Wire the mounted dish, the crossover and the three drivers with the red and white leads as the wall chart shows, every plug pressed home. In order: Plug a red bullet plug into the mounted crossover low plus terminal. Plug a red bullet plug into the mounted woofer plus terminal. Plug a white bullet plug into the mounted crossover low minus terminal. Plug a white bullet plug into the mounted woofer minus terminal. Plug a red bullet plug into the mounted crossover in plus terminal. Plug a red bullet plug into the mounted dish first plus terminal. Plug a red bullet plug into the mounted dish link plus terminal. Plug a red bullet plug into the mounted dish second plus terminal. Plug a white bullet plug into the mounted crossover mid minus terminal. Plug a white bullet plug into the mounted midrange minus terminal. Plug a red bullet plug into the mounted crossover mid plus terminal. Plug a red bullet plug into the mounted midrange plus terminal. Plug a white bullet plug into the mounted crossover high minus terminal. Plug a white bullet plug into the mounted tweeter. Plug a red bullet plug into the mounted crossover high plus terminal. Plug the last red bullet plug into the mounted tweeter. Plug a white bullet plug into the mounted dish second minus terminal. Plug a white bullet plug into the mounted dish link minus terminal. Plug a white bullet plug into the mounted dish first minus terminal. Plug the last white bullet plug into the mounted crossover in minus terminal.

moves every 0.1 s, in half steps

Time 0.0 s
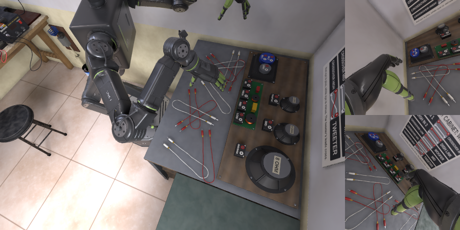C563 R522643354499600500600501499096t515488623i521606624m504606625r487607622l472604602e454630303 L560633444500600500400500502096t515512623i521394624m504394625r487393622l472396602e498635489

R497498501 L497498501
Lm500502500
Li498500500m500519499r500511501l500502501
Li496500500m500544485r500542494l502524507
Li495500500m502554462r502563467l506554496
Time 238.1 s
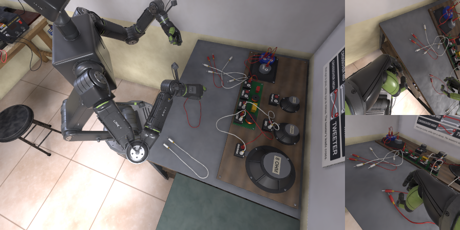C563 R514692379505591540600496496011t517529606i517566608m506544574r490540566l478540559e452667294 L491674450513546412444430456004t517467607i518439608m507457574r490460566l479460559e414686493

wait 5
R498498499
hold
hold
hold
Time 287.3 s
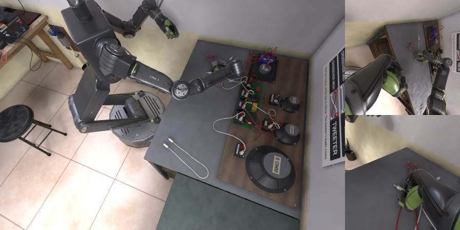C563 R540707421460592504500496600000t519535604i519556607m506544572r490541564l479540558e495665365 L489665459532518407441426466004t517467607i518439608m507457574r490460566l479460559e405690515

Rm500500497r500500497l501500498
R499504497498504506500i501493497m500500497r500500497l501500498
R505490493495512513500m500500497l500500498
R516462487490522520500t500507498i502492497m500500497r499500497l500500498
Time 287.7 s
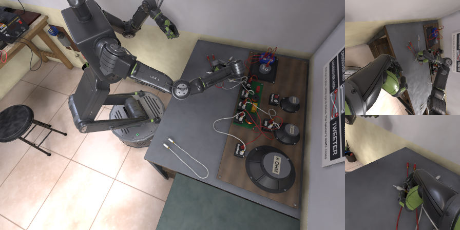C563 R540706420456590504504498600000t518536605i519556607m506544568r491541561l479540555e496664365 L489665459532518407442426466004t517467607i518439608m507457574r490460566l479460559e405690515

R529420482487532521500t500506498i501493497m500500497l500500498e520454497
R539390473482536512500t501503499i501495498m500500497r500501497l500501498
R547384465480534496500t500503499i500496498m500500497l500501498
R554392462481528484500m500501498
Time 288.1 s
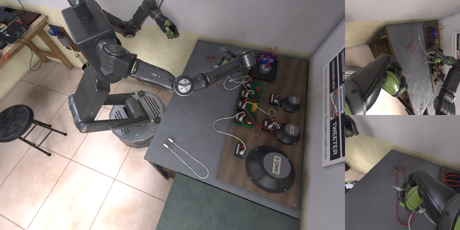C563 R549687415451587505528511595000t517535605i519556608m506544565r490541558l479541552e499653363 L489665459532518407442426466004t517467607i518439608m507457574r490460566l479460559e405690515

R562400458482526471500t501504498i501495497r500501499l500501499
R568410454479524461500t501504499i501496498m500501499r499501499
R574422446478524452500r499501499
R576440445480522449500t501504498i501495497
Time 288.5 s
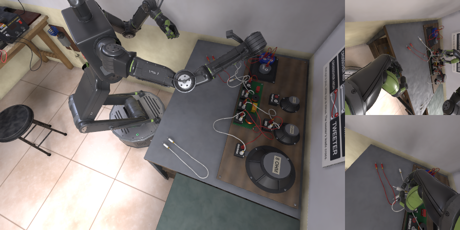C563 R565668404475597498548514587000t517535606i519556608m506545563r490542557l478542551e501642359 L489665459532518407442426466004t517467607i518439608m507457574r490460566l479460559e405690515

R580456442479520444500t501506497i501494496r500501499
R582472442479518444500i501493496
R583488443478516443500t501507497
R584504441478514443500t501508497i501492496e488508471
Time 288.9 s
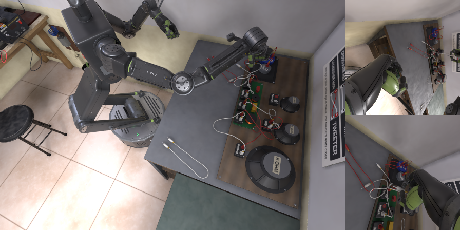C563 R584662391513598484563504577000t517535606i519555608m506545563r490543556l478542551e499640354 L489665459532518407442426466004t517467607i518439608m507457574r490460566l479460559e405690515

R586518442476512443500
R584528441474512446500t501509496i502491495
R583540445471508449500
R579548448465504453500
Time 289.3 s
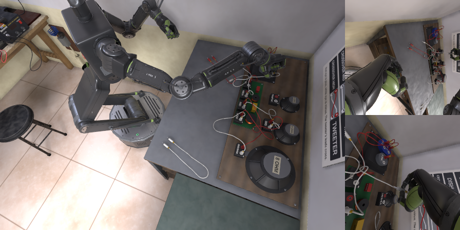C563 R604667378546581465568492572000t517536606i519555608m506545563r490543556l478542551e498644351 L489665459532518407442426466004t517467607i518439608m507457574r490460566l479460559e405690515

R575556453458502459500
R558552463459498468500
R534534479467496480500
R515518489476496490500
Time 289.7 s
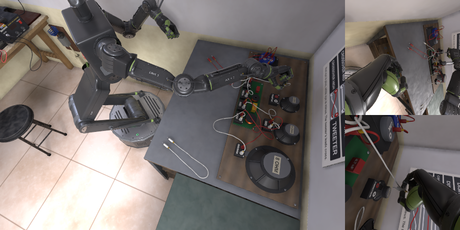C563 R618676369563557447566497575000t517536606i520555608m506545563r490543556l478542551e499648358 L489665459532518407442426466004t517467607i518439608m507457574r490460566l479460559e405690515

R503506497t501507497i500492496
R498502499494498498500t501505498i500495497
R497500501t501504499i501495498
Rm500500501
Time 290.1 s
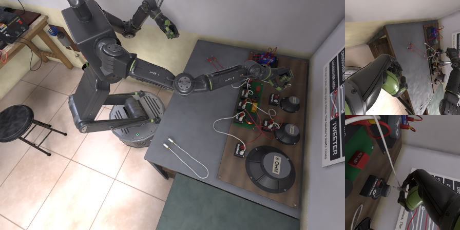C563 R619677368565552445565500576000t517535606i519555608m506545563r490543556l478542551e500648359 L489665459532518407442426466004t517467607i518439608m507457574r490460566l479460559e405690515

Rr500500501
hold
hold
hold
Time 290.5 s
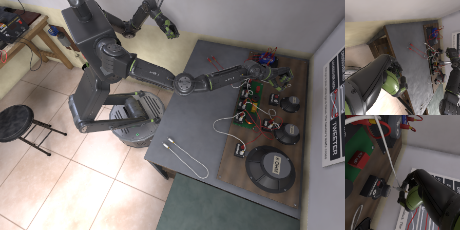C563 R619677369565553445565500576000t517535607i519555609m506545564r490543557l478542551e500649359 L489665459532518407442426466004t517467607i518439608m507457574r490460566l479460559e405690515

R497510497503502497500
R499526493506502496500
R499538493505502498500
R497536497
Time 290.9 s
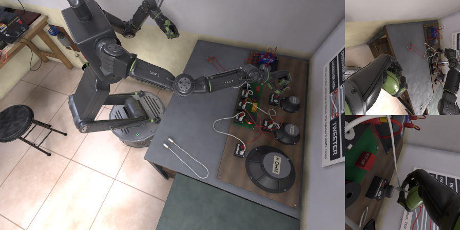C563 R619683367565553446566496575000t517535607i519555609m506545564r490543557l478542551e499651360 L489665459532518407442426466004t517467607i518439608m507457574r490460566l479460559e405690515

R494530500
R493520501
R493512501
R495510502
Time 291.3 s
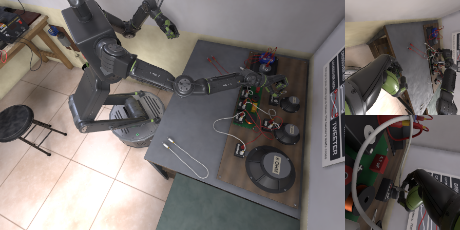C563 R618688367565553445566496575000t517535607i519555609m506545564r490543557l478542551e499653360 L489665459532518407442426466004t517467607i518439608m507457574r490460566l479460559e405690515

R497508503
R497508501
Rt501505498l500500501
Rt502506497i501494496
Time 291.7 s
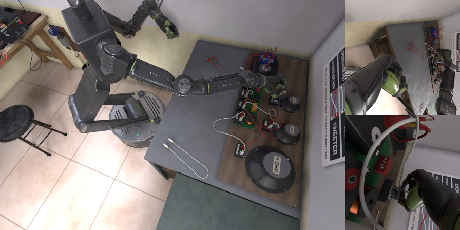C563 R618690367565553446566496575000t516535607i519555609m506545564r490543557l478542552e499654361 L489665459532518407441426466004t517467607i518439608m507457574r490460566l479460559e405690515

Rt502507497i501493496r500500499l501500500
Rt502508496i501492495m500500499l500500499
Rt502509496
Rt502510495i501491494
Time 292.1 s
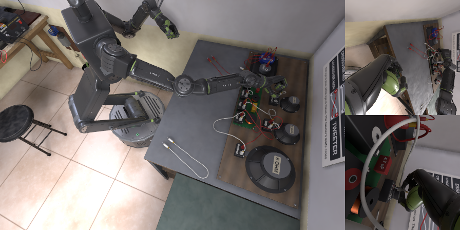C563 R618690367565553446566496575000t516535606i519555608m506545563r490543556l478542551e499654361 L489665459532518407442426466004t517467607i518439608m507457574r490460566l479460559e405690515

R497500501
R497492501
R497484501
R500484500t502508496i502492495
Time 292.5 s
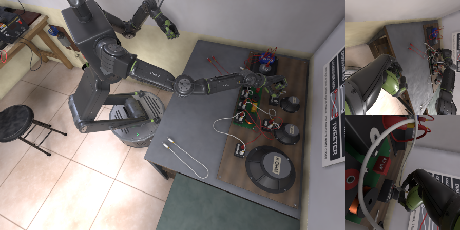C563 R618689368565554446566496575000t517535606i519555608m506545563r490543556l478542551e499653361 L489665459532518407442426466004t517467607i518439608m507457574r490460566l479460559e405690515

R500488500t501505498i501494497
R499494502t501504498i501495497l501500500
Rm500500501
Rl501500501
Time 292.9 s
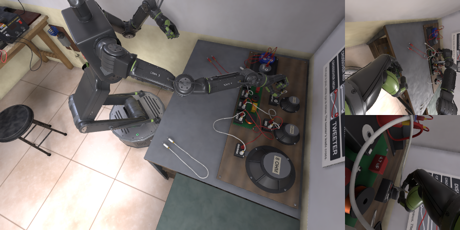C563 R619688368565553446566496575000t517535606i519555608m506545563r490543556l478542551e499653362 L489665459532518407442426466004t517467607i518439608m507457574r490460566l479460559e405690515

Rr500500501
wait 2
R496498500
R496502500
R497506501
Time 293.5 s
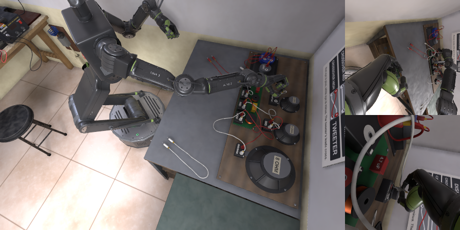C563 R619689367565553446566496575000t517535606i519555608m506545564r490543557l478542552e499653361 L489665459532518407442426466004t517467607i518439608m507457574r490460566l479460559e405690515

R497508501
R496508500
hold
hold
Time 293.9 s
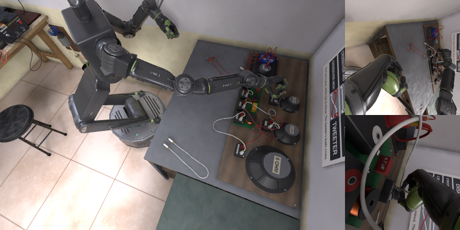C563 R619690367565553446566496575000t517535606i519555608m506545564r490543557l478542552e499654362 L489665459532518407442426466004t517467607i518439608m507457574r490460566l479460559e405690515

R497500501t501506498i501494497
Rt501507497r500500499
R497500501t502508497i502493496m500500499l500500499
Ri502492495
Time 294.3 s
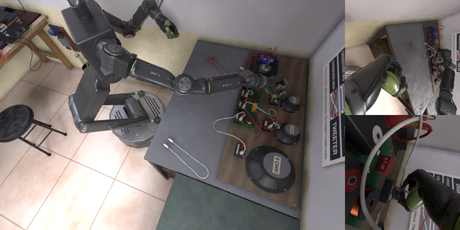C563 R619690367565553446566496575000t516535606i519555609m506545564r490543557l478542552e499653362 L489665459532518407442426466004t517467607i518439608m507457574r490460566l479460559e405690515

Rt502511495i502489494
R493504506t503516491i503484489m500500501
R490508509t503518490i503483488
R488512508t504518489m500499500
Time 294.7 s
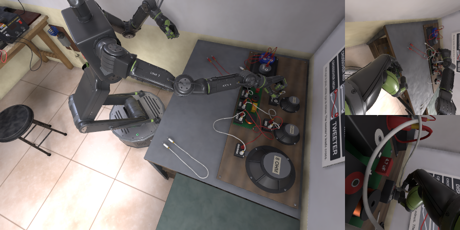C563 R618691368565553445566496575000t516536606i519555609m506545564r490543557l478542551e499654362 L489665459532518407441426466004t517467607i518439608m507457574r490460566l479460559e405690515

R491516507m500500499
R494516504t504518489i504482487
R497518503
R498522499
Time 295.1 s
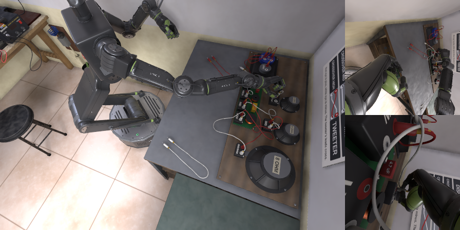C563 R618692369565553446566495575000t515536606i519556609m506545563r490543557l478542551e498655362 L489665459532518407441426466004t517467607i518439608m507457574r490460566l479460559e405690515

R498524499
R496526499
R496526500
R497522503
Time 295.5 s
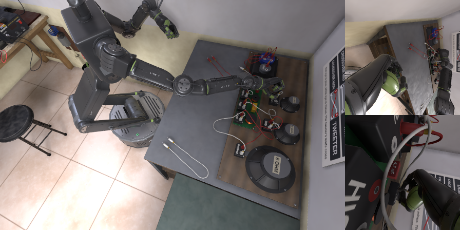C563 R618694368565553446566495575000t514536606i519556609m506545563r490543557l478542551e498656363 L489665459532518407441426466004t517467607i518439608m507457574r490460566l479460559e405690515

R496522505
R499524504
hold
R499524502
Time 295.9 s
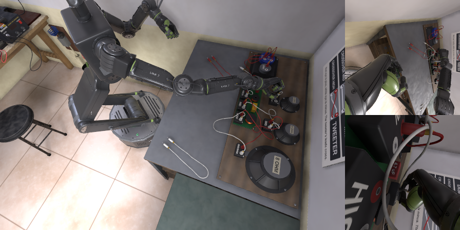C563 R618694368566553446566495575000t514536605i518556609m506545563r490543557l478542551e499656363 L488664459532518407441427466004t517467607i518439608m507457574r490460566l479460559e405690515

hold
hold
R499510502i504482487 L507502483501496496500e501498503
R497498501t506513494i503487491m500499503r500500501l500499501 L511506463503490493500e502498501
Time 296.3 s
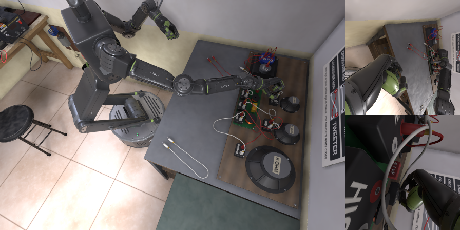C563 R618694368565553446566496575000t514536605i519555609m506545563r490543557l478541551e499656363 L489665456534518408441428464004t517467607i518439608m507457574r490460566l479460559e405690516

R497496501t505504498i501497496m500499506r500499504l501499503 L512508444504484489500e507504488
R497494503t504498500i500505498m500498507r500499506l501498507 L511508431503482486500e515504480
R487486512t503497501i499506499m500500504r500499504l500499504 L508508426504480484500e521500480
R477472521t501497501i499506500m500500502 L510508427505480483500e522504466
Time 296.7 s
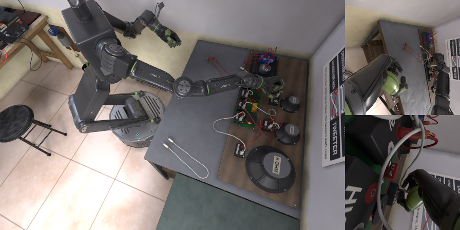C563 R616693370565553446566496575004t518534606i518560607m506543570r490541562l478539557e498656361 L493667442549517414440435453004t517467607i518439608m507457574r490460566l479460559e408690513

R473460519t500498501m500500502r500500502l500500502 L510508427505480483500e520516441
R475450518502502501500t500499500i500501500m500500502 L510508427504480484500
R475436531513508512500i500499500m500500502r500500502 L512510427506480485500
R471424551523514524500t500496500i500503500m500500502r500500502l501500501 L512508432506482485500e519508432
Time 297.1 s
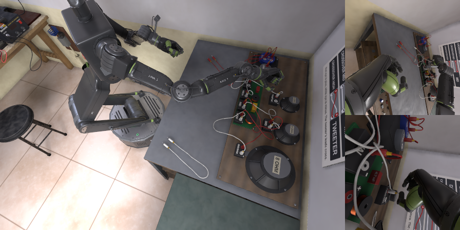C563 R611682375560560447569495572006t518532606i518562608m507543572r490541564l478539558e496655355 L497670426562514423440444442004t517467607i518439608m507457574r490460566l479460559e412694498

R459432574532516532500m500500502 L508504447505486487500e526492463
R447452595537514537500m500500502r500499501l500500501e521472532 L503502465502490490500e526486484
R441472603537512537500e518480535 L500502485501494496500e515490495
R436484604537510537500r500499501 L498500495e508496497
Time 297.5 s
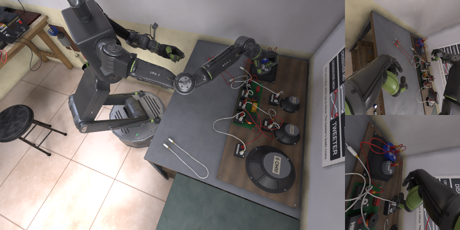C563 R599674396536585461577497563011t518529607i518565608m507543574r490541566l478539559e500649361 L498670420568511427441449437004t517467607i518439608m507457574r490460566l479460559e416693493

R433498602537510537500 L498498499500500500500e503498499
R432506598538508535500
R429512594539506537500
R425520590539504537500
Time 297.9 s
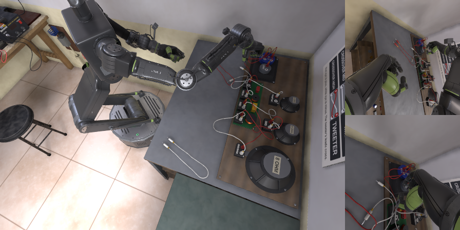C563 R584677417509599486581501559011t518529607i518566608m507543574r490540566l478539560e501651368 L498670420568511427441449438004t517467607i518439608m507457574r490460566l479460559e416693493

R422526587541502538500
R418534579542500541500
R416542570544494541500 L497498501
R418546560540490540500
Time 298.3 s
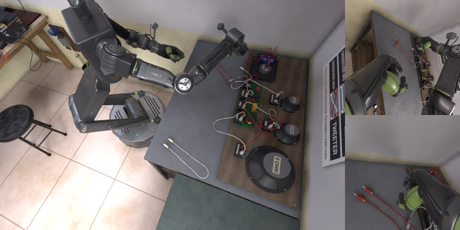C563 R565685435480597516579507561011t518529607i518566608m507543574r490540566l478539560e499659370 L498670420567511427441449438004t517467607i518439608m507457574r490460566l479460559e416693493

R437540544529488529500
R459530527517488516500
R480518513510492508500
R491506505
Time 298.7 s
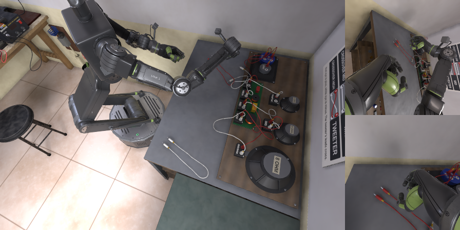C563 R557691440467591525573508567011t518529607i518566608m507543574r490540566l478539560e496666371 L498670420567511427441449438004t517467607i518439608m507457574r490460566l479460559e416693493

R497500501502498501500
R496498500
hold
hold
hold
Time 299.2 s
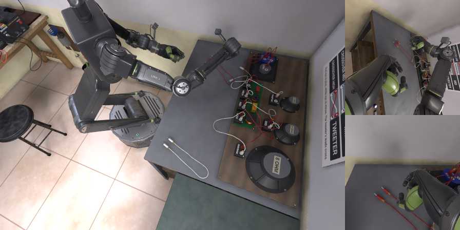C563 R557691440467591525573508568011t518529607i518566608m507543574r490540566l478539560e496666371 L498670420567511427441449438004t517467607i518439608m507457574r490460566l479460559e416693493

R480514518500516496500t500505500i500495500
R461530534503534493500
R447538541506540491500i500495500
R452534539506538491500i501495500
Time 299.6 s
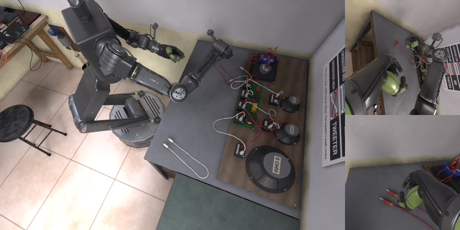C563 R551697446477592532585503552004t518533607i518561608m507543574r490540566l478539560e490674366 L498670420567511427441449438004t517467607i518439608m507457574r490460566l479460559e416693493

R470534527504522495500t500501500i501495500
R487532512503508499500t500502500i501495500
R497528501t500503500i500495500
R498524499t500503500i500495500
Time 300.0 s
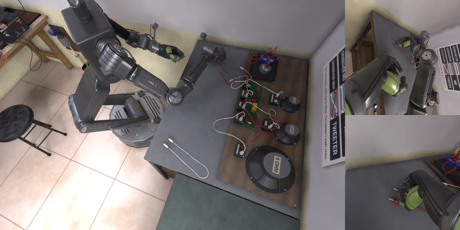C563 R547704450482591536590501543000t518535607i519555608m507543574r490540566l478539560e486679366 L498670420567511427441449438004t517467607i518439608m507457574r490460566l479460559e416693493

R498512499t500503500
R497510501t500501499i501498499r500500499
R497510514t500504497i500497498m500500498r500500498l501500498
R495510528i500498499m500500497r500500497
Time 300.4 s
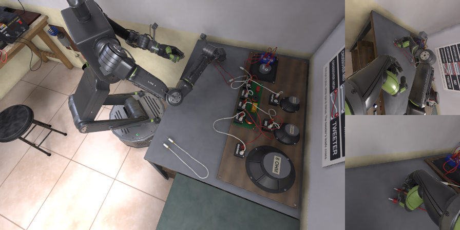C563 R547705450483591537590500543000t517534607i519552606m507543574r490540565l479539559e486679366 L498670420567511427441449437004t517467607i518439608m507457574r490460566l479460559e416693493

R493508538m500500497r500500497l500500497
R493506538t501505497i500498500m500500497r500500497
R491506537t501506497m500500497r500500497l500500498
R493504534i500499501
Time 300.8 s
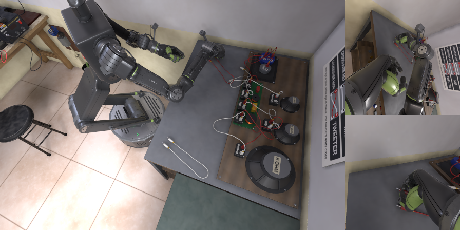C563 R546705458482591536590500543000t517535606i520549604m507543569r490540562l479539556e487680372 L498670420567511427441449438004t517467607i518439608m507457574r490460566l479460559e416693493

R494502519t501505498i500502502m499500500r499500500
R497496503t500499500i498509503m500500502r500500502l500500502
R497486497t500493501i497515504m500500505l500500503e506492491
R500476496t500492502i497515503m500500505r500500502
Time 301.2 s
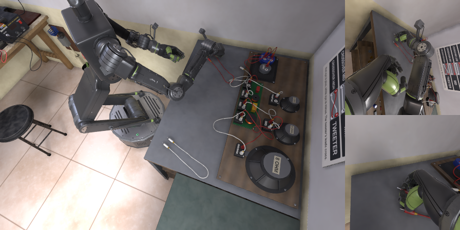C563 R546704460482592536590501544000t517535605i519557607m507543571r490540563l478539557e487679374 L498670420568511427441449438004t517467607i518439608m507457574r490460566l479460559e416693493

R506468485t500494501m500500502r500500502l500500502
R509464471i500503500m500500501r500500502
R514462465r500500502
R514462465i500499500
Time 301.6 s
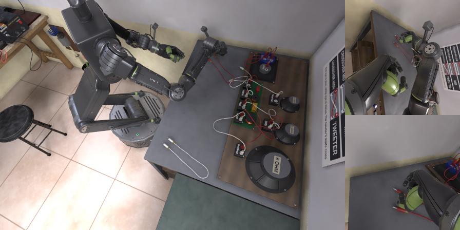C563 R548697455482591536590500544011t517529606i518566608m507543574r490540565l478539559e489676370 L498670420567511427441449438004t517467607i518439608m507457574r490460566l479460559e416693493

R513466467
R512470470
R507480481
R504488491
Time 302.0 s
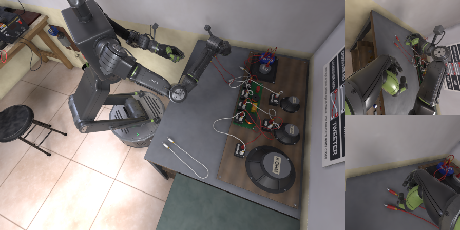C563 R551692448482592536590500544011t517529606i517565608m507543574r490540566l478539559e491673367 L498670420567511427441449438004t517467607i518439608m507457574r490460566l479460559e416693493

R499494497
hold
hold
hold
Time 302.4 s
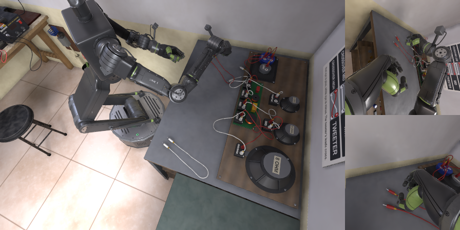C563 R552691448482591536590501544011t517529606i517565608m507543574r490540566l478539559e491673367 L498670420567511427441449438004t517467607i518439608m507457574r490460566l479460559e416693493

hold
R491516511499522497500
R486534524500542496500
R481542531502550494500
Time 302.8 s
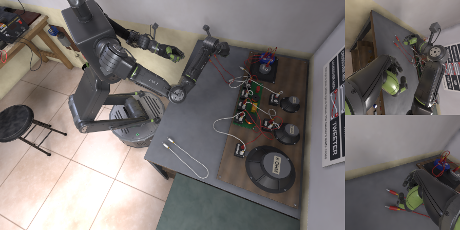C563 R551695450489592538596499530011t517529606i517565608m507543574r490540566l478539559e488677368 L498670420567511427441449437004t517467607i518439608m507457574r490460566l479460559e416693493

R482540529502546494500
R487538521501530496500
R494536510
R497530503
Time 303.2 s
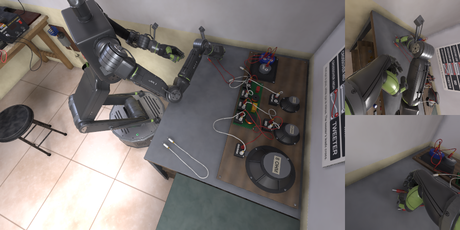C563 R549704455500591540600497507011t517529606i517565608m507543574r490540566l478539559e484684372 L498670420567511427441449438004t517467607i518439608m507457574r490460566l479460559e416693493

R497522501t500505500i501495500
R497514501
R498510499i501495500
Ri500495500
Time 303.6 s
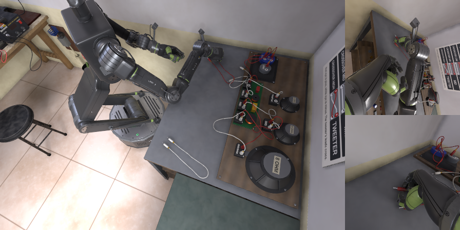C563 R548706455500591541600496507004t518533606i518560608m507543574r490540566l478539559e483684372 L498670420567511427441449438004t517467607i518439608m507457574r490460566l479460559e416693493

Ri500495500
Rt499502501i500495500
R500508500t499500501i500499500
Rt499502499i500497498m500501499
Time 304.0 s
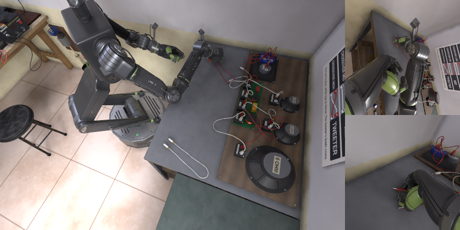C563 R549706455500591541600496507001t519534606i518556608m507543574r490540566l478539559e483684372 L498670420568511427441449437004t517467607i518439608m507457574r490460566l479460559e416693493

Rt499505497i501495496m500500497r500500497l501500498
Rt500507497i502492496m500500497
Rm500500497r500500497l501501497
R498504499500498500500t499507498i501492497m500500497r500500497
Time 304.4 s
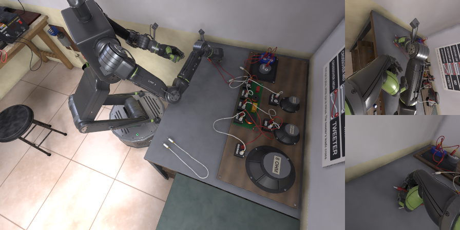C563 R549707455500591541600496507000t519535605i520555607m507543571r490540563l479540557e483685372 L498670420567511427441449437004t517467607i518439608m507457574r490460566l479460559e416693493

R500494496501488496500m500500497r500500497l500500498
R504480491505476493500m500500497r500500497l500500498
R508456480506462490500
R513432468507454483500m500500497r500501497l500501498
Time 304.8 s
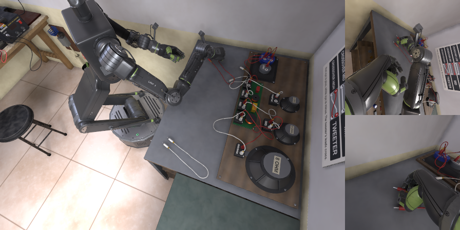C563 R550703453497590543597492524000t518535606i519555608m507544567r491540559l479540554e484682366 L499670420567511427441449438004t517467607i518439608m507457574r490460566l479460559e416693493

R518410455505454478500t501508496m500500497l500501498
R522396444502458475500m500500497l500501498
R528390431497468471500t501509496i502491496m500501498r499501499l500501498
R531390422489478470500
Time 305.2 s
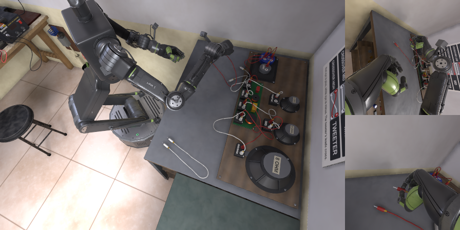C563 R555683441501590543583475551000t518535606i519555608m507544564r490541557l478541552e488670354 L498670420567511427441449438004t517467607i518439608m507457574r490460566l479460559e416693493

R532396416480486468500t500508496i501493496m500501499r499501499
R535406408473494465500t500506497i500495497r500501499
R538422401463502463500t500505498i500496498r500502500
R541438398455510462500m500500501r500501500l500500501
